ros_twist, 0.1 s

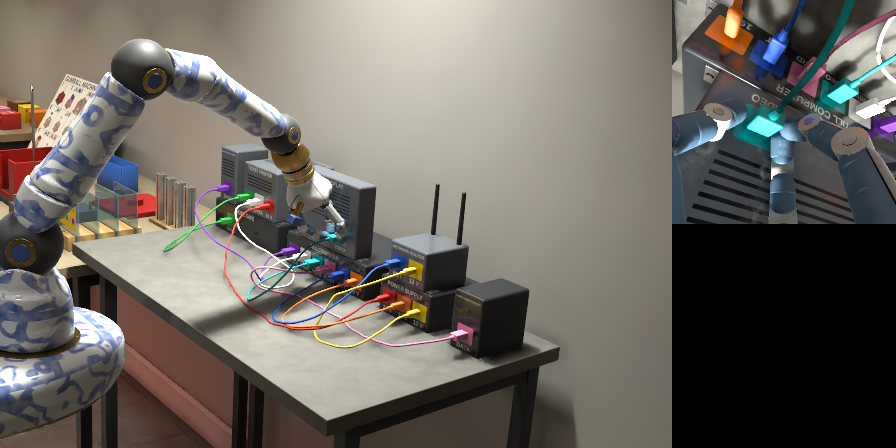R 655 -24 119, 53 5 -85, -5 100 2, 18, tips 0 -39 145, 6 2 145, -6 2 146. Base. Camera -425 -1419 653, 59 75 -28, 79 -60 6

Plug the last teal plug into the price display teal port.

twist: {linear: {x: 0.000, y: 0.000, z: 0.000}, angular: {x: 0.00, y: 0.00, z: 0.00}}
gripper: {position: 0.019}
thumb: {thumb_x: 0.000, thumb_y: 0.078, thumb_z: 0.008}
index: {index_x: 0.000, index_y: 0.000, index_z: 0.000}
middle: {middle_x: 0.005, middle_y: 0.003, middle_z: -0.009}
cmd_vel: {linear: {x: 0.000, y: 0.000}, angular: {z: 0.00}}
